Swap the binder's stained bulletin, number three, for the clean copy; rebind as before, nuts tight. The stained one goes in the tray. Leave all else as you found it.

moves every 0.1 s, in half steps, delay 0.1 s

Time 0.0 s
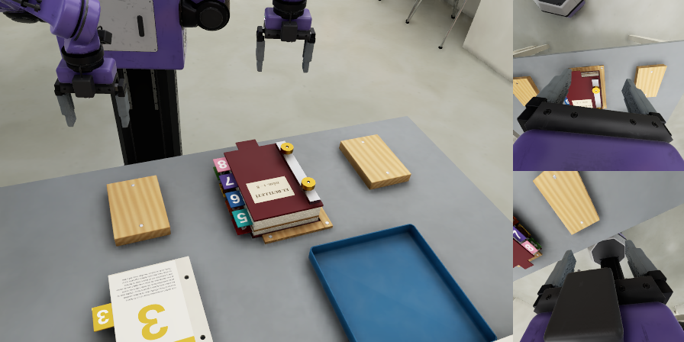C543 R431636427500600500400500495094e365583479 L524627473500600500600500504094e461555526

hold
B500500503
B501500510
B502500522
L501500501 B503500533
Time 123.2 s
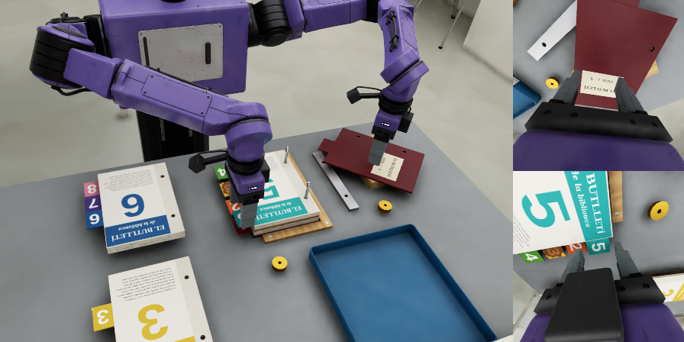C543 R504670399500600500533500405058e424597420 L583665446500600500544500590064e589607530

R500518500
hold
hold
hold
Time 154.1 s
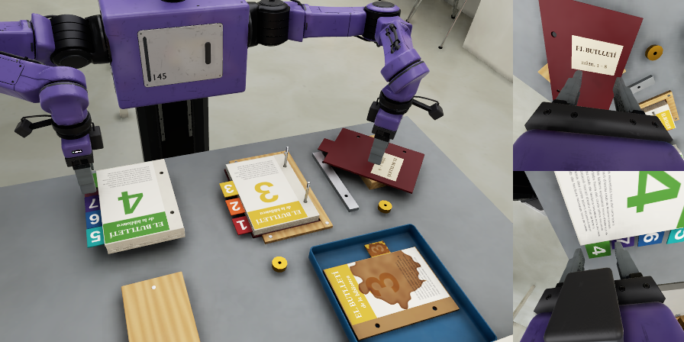C543 R422667417500600499532499405058e343607445 L583665446500600499456500410058e591621529

hold
hold
R500500500500500500460
R500500500500500500460
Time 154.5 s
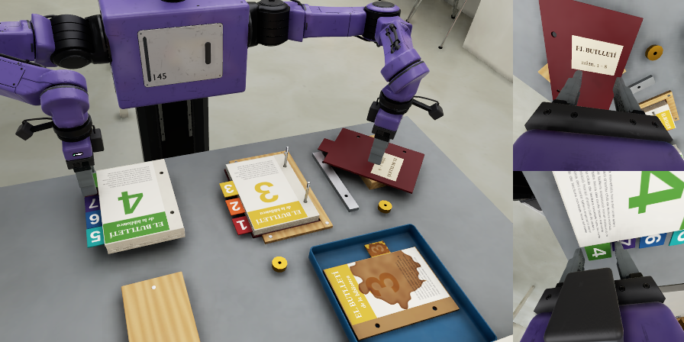C543 R422668417500600499532499405058e343607445 L583665446500600499456500410058e591621529

R500500500500500500460
R500500500500500500490
R500496500500500500490
R504478501500500500490
R513460504
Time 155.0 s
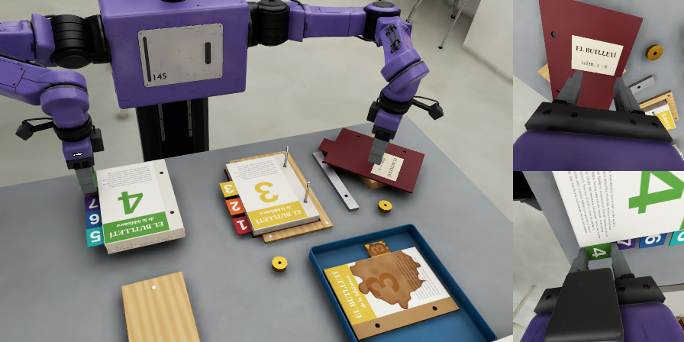C543 R422668417500600500532500405043e343607445 L583665446500600499456500410058e591621529

R540450511e528456482
R570452520
R601460528
R625468534
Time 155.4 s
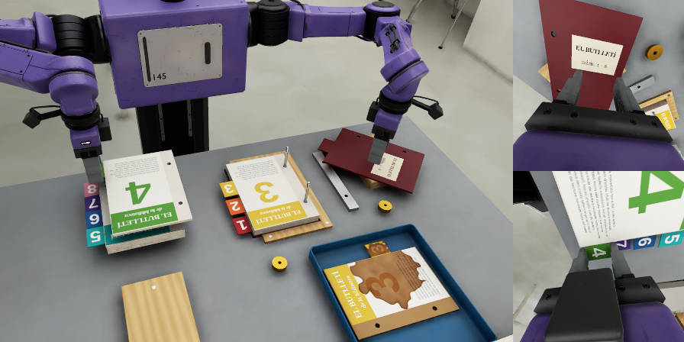C543 R428661418499600499532500405043e347601443 L583665446500600499456500410058e591621529

R639472540e628408448
R645474542e638420452
R647476544e642434462
R648476542e645442470
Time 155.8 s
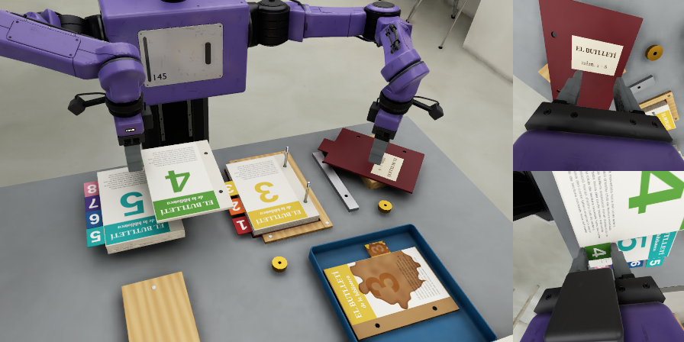C543 R449657423498600499532500405043e366585434 L583665446500600499456500410058e591621529

R649476544e645454482
R648474542e643462490
R642476543e637472499
R634478540e629482505
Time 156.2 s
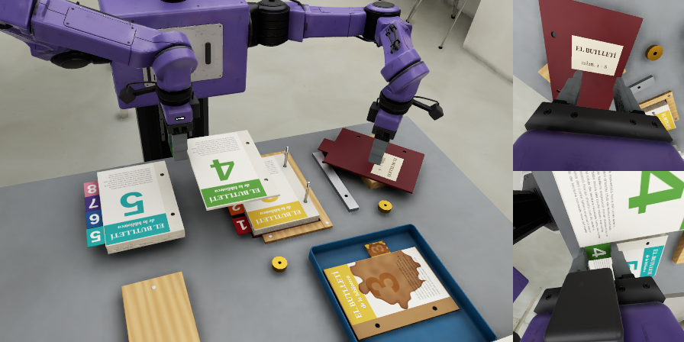C543 R471653429499600500532500405043e388577430 L583665446500600500456500410058e591621529

R617492535
R595510528
R563526519
R534534508
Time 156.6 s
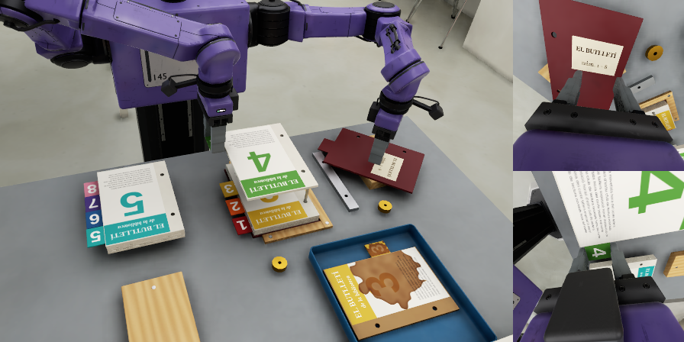C543 R489653434499600500532500405043e407575431 L584665446500600499456500410058e591621529

R514528503
hold
hold
hold
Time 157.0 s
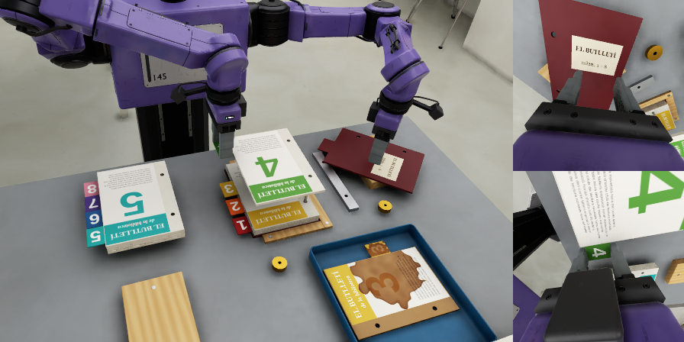C543 R492657435500600500532500405043e412576430 L583665446500600499456500410058e591621529

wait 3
R500508500
R500516500
R499522501
R500524500
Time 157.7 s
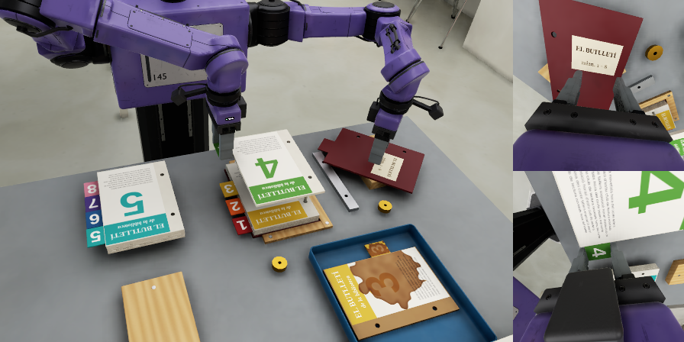C543 R492658435500600500532500405043e413576430 L583665446500600499456500410058e591621529

R500524500
R500526500
R500526500
R499524501e503514489
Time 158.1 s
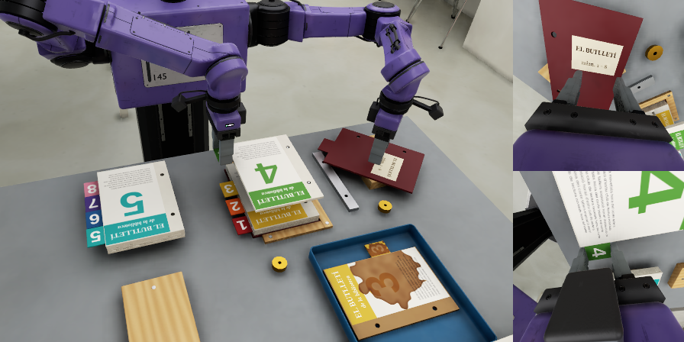C543 R492662435500600500532500405043e414578429 L583665446500600499456500410058e591621529

R499516501e501512490
R500508500500500497500e498508493
R500502500
hold
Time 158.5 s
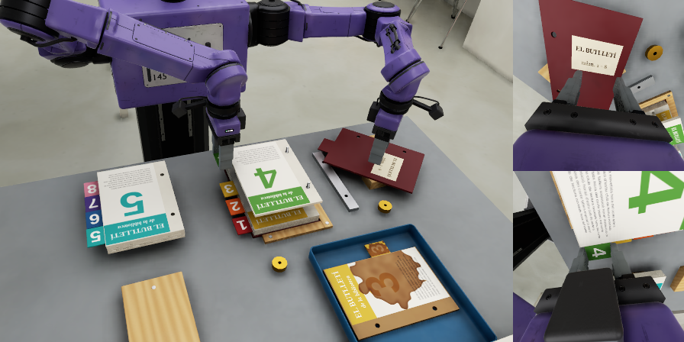C543 R492665435500600500532500405043e414579428 L583665446500600499456500410058e591621529

hold
hold
R500512500
R500528500
R500542500
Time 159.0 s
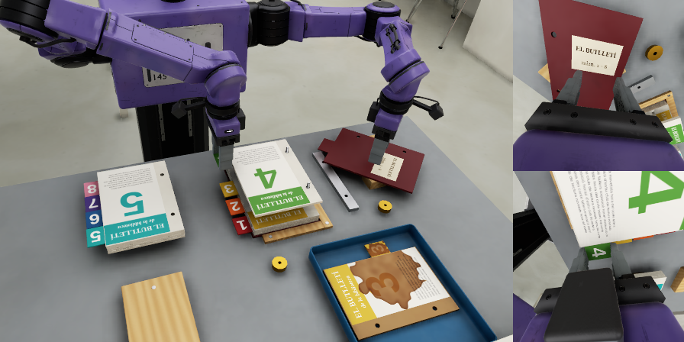C543 R492665435500600500532500405043e414579428 L583665446500600499456500410058e591621529

R500546500
R500542500
R500532500
R500520500
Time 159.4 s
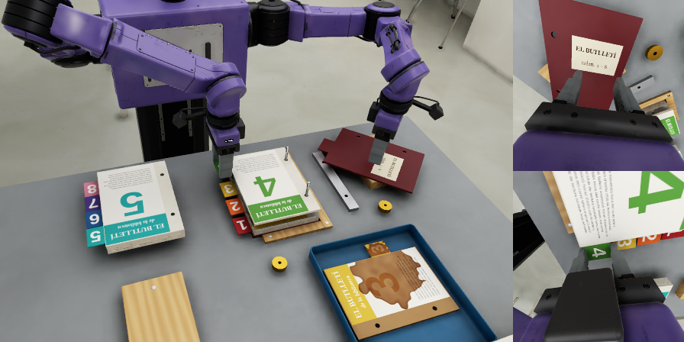C543 R492672435500600500532500405043e416582427 L583665446500600499456500410058e591621529

R500510500500500500515
hold
hold
hold
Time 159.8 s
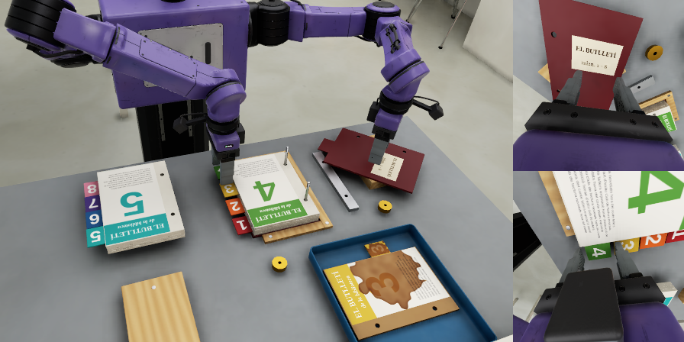C543 R492675435500600500532500405058e417583426 L583665446500600499456500410058e591621529

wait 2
R499480499
R494460494e479488502
R477450478e458486501
R457454461e438490496
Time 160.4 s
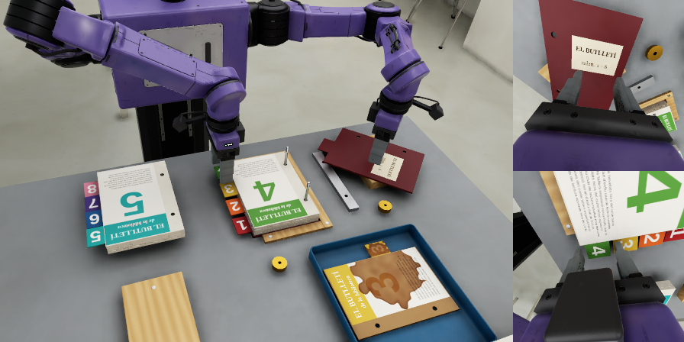C543 R492673435500600500532500405058e416582426 L583665446500600499456500410058e591621529

R432464438e416498492
R415470418e399504489
R403474407e391510492
R398476402e391516495
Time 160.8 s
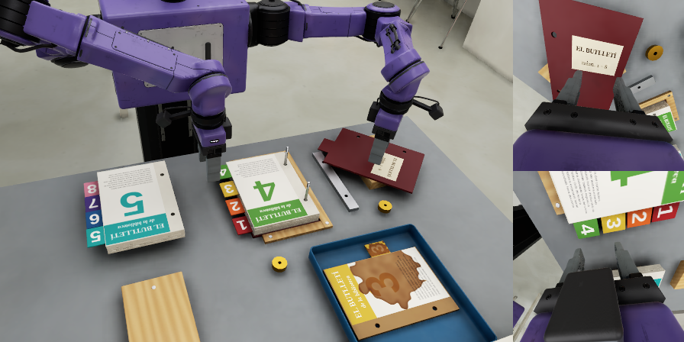C543 R483666427500600500532500405058e405581426 L583665446500600499456499410058e591621529

R393478400e392520499
R393478400e395522505
R393478400e403524509
R393478400e411526512
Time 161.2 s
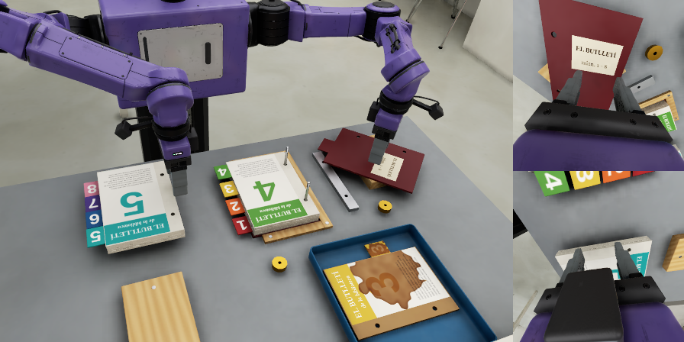C543 R467662412501600500532500405058e388584425 L583665446500600499456499410058e591621529

R395478399e420528514
R395478399e428528514
R398478402e439526514
R405482408e449524512
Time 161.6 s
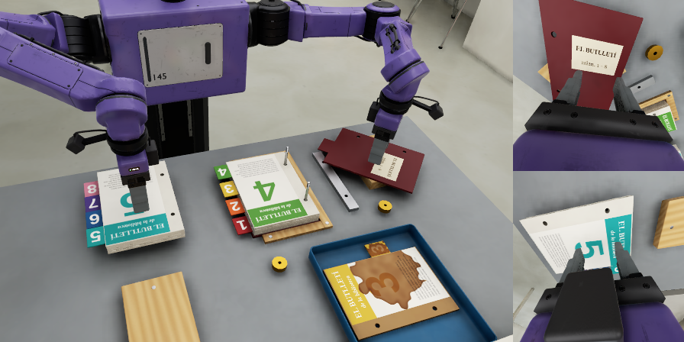C543 R451659397501600500532500405058e374588427 L583665446500600499456500410058e591621529

R418494421e462524508
R434510436
R457526458
R477532478
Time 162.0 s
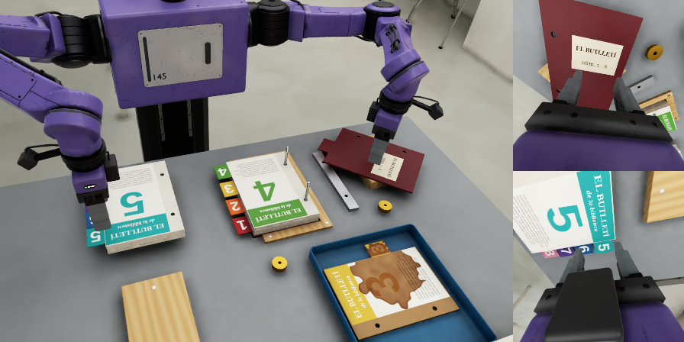C543 R438657384501600500532500405058e367592429 L583665446500600499456500410058e591621529

R491528492
R497516497
hold
hold
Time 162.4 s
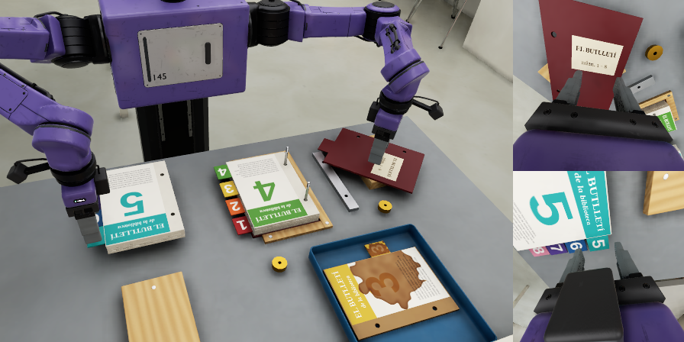C543 R435662381500600500532500405058e366594429 L583665446500600499456500410058e591621529

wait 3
R500512500
R499526501
R499536501
R499538501
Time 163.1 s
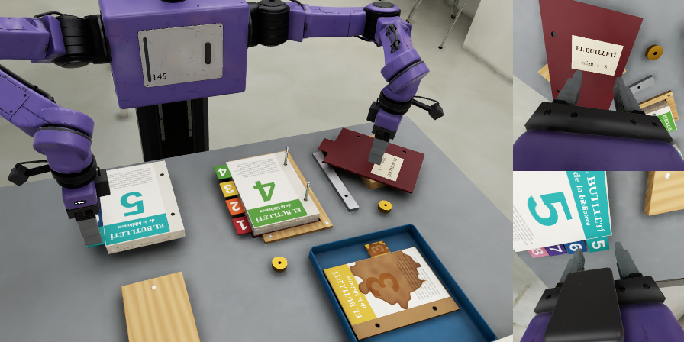C543 R435663381500600500532500405058e366594428 L583665446500600499456500410058e591621529

R500534500
R500528500
R500518500
hold
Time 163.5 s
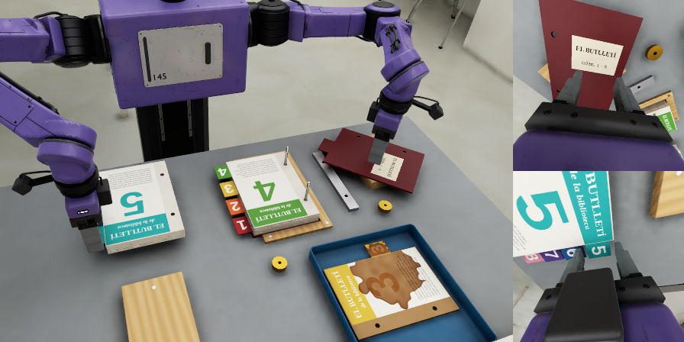C543 R435669381500600500532500405058e366596427 L583665446500600499456500410058e591621529

hold
hold
R500500500500500500460
R500500500500500500460
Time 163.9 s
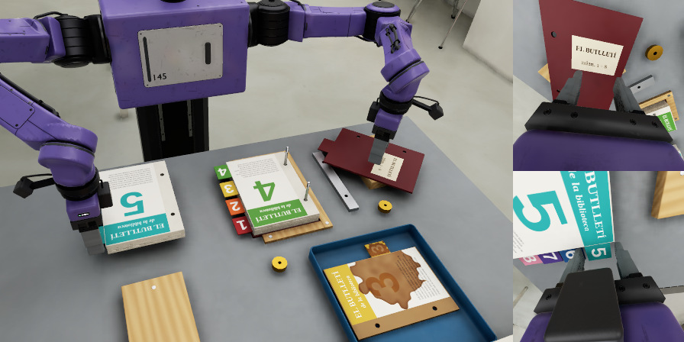C543 R434670381500600500532500405058e366596427 L583665446500600499456500410058e591621529

R500500500500500500460
R500500500500500500490
R500496500500500500490
R504478501500500500490
R513458504e506488503
R540450511e527478495
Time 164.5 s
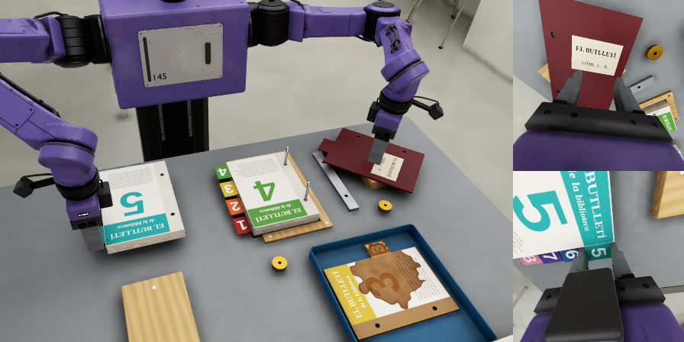C543 R434669381500600500532500405043e367596427 L583665446500600500456500410058e591621529

R570450520e546472489
R602458529e573466482
R624466536e593464478
R637470540e606466480
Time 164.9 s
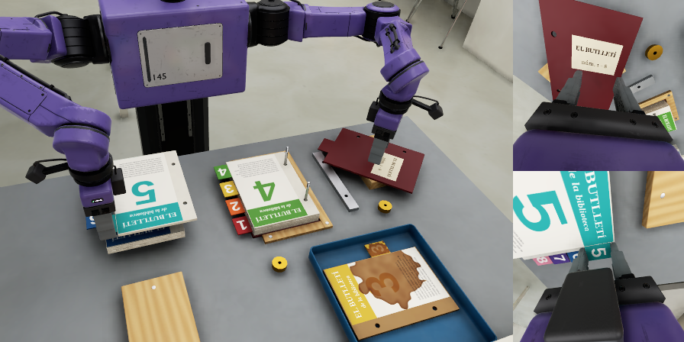C543 R443662383500600499532500405043e372592426 L583665446500600499456500410058e591621529

R642470540e613470484
R644470541e617474488
R645470542e622480495
R645472542e624486500
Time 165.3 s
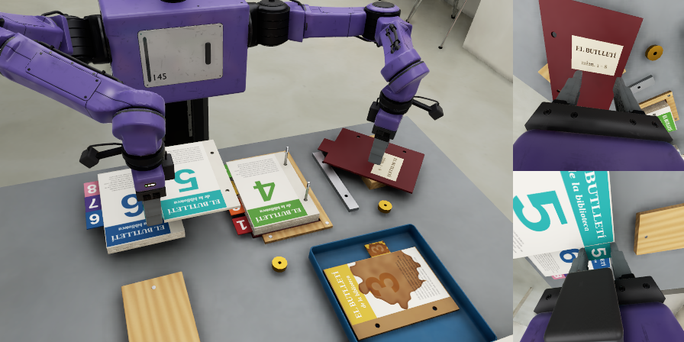C543 R464657389499600500532500405043e389587423 L583665446500600500456500410058e591621529

R645472542e626492507
R641472541e623496513
R632476538e618504516
R615490533
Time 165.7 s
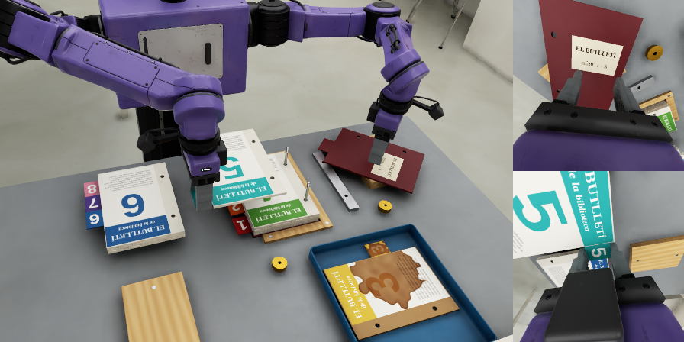C543 R486653395499600500532500405043e409585423 L583665446500600500456500410058e591621529

R591508527
R561526517
R533534509
R514528503
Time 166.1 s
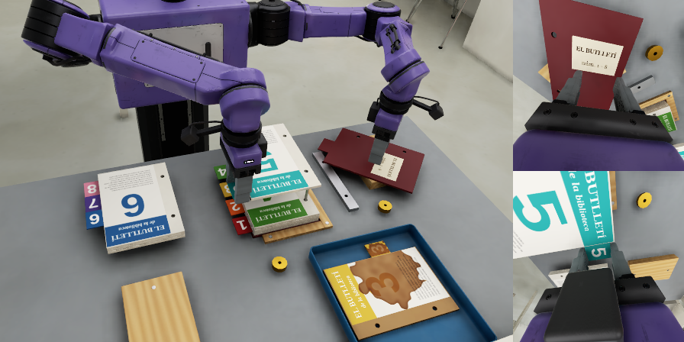C543 R502653399499600500532500405043e424587425 L584665446500600499456500410058e591621529

hold
hold
hold
hold
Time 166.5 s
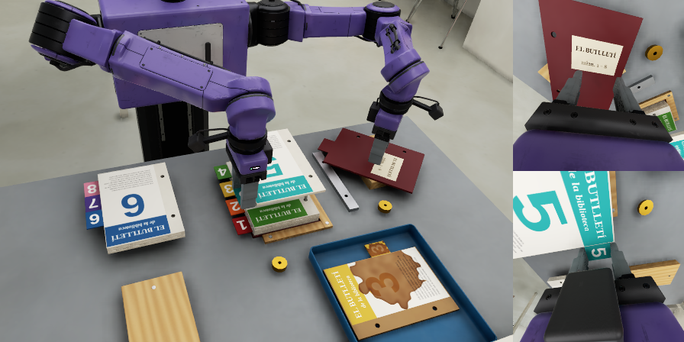C543 R504657399500600500532500405043e425588425 L583665446500600499456500410058e591621529

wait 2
R499506501
R497516503501500499500
R497522503
R499526501
R500526500
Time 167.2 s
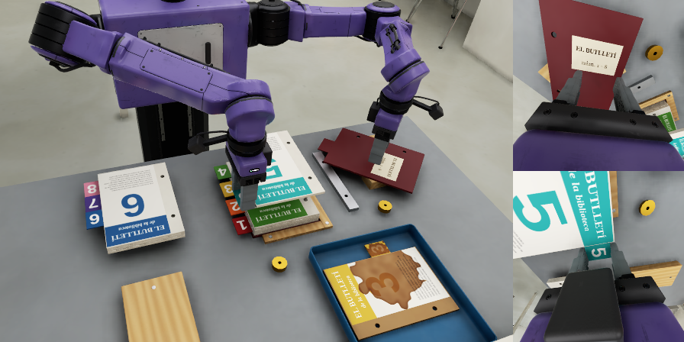C543 R504659400500600500532500405043e425589425 L583665446500600499456500410058e591621529

R500526500
R500524500
R499522501
R499516501
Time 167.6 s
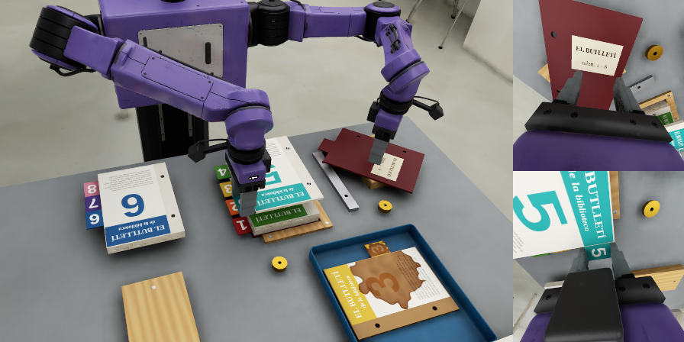C543 R504663399500600500532500405043e426590424 L583665446500600499456500410058e591621529

hold
hold
hold
hold
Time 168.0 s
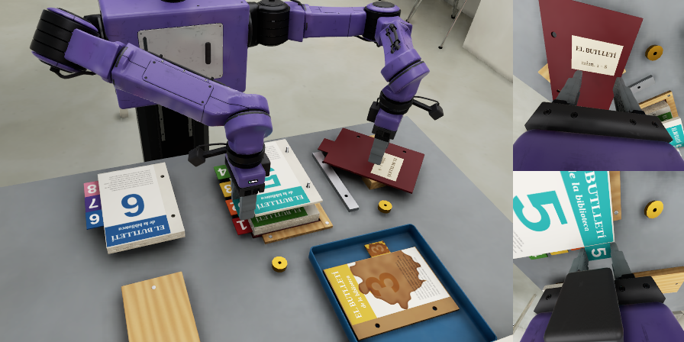C543 R504665400500600500532500405043e426591424 L583665446500600499456500410058e591621529

R500510500e500510494
R500524500e501516493
R500536500e503520491
R500540500e503520491
R500534500e503518491
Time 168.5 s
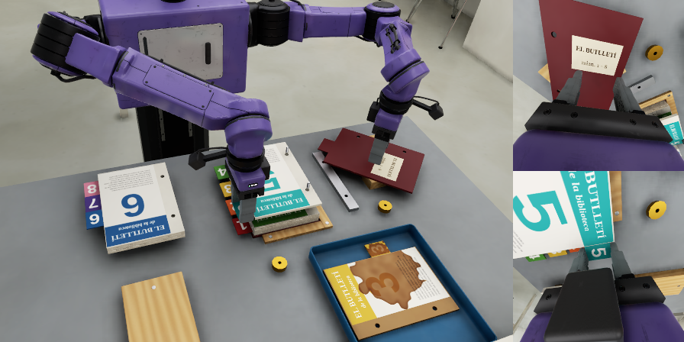C543 R504668399500600500532500405043e426593423 L583665446500600499456500410058e591621529

R500528500
hold
R499508501500500500515
hold
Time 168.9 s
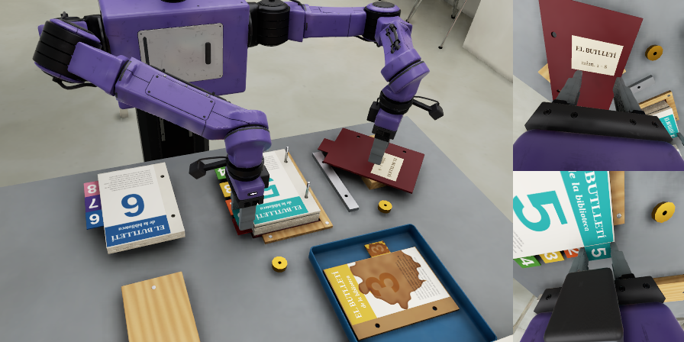C543 R504673399500600500532500405043e426595422 L583665446500600499456500410058e591621529

hold
hold
hold
hold
R499482499
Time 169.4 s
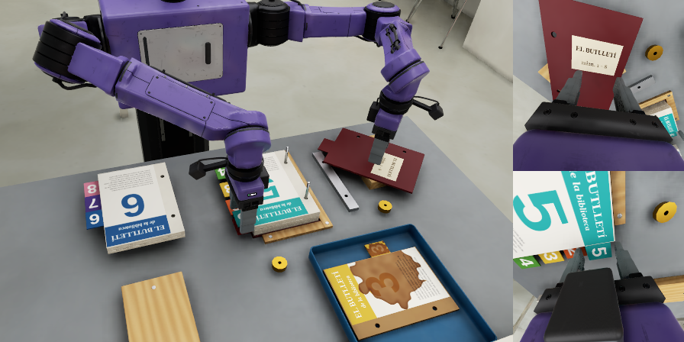C543 R504673400500600500532500405058e426595422 L583665446500600499456500410058e591621529

R493462499
R473452496
R448456497
R415466493
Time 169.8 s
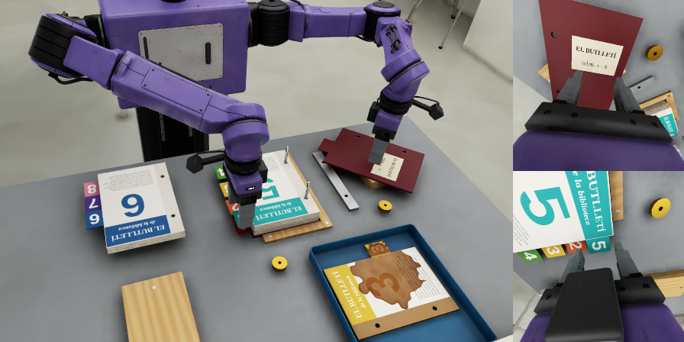C543 R502668399500600500532500405058e425593422 L584665446500600499456500410058e591621529

R389474488e392470491
R372478485e377476492
R365480487e371482498
R363482487e369486507
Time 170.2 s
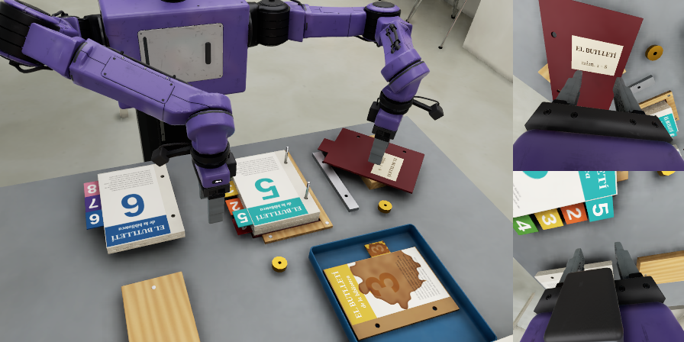C543 R486664398500600499532499405058e410588422 L583665446500600499456500410058e591621529

R361482489e370490514
R360482487e370498519
R360482487
R360484487
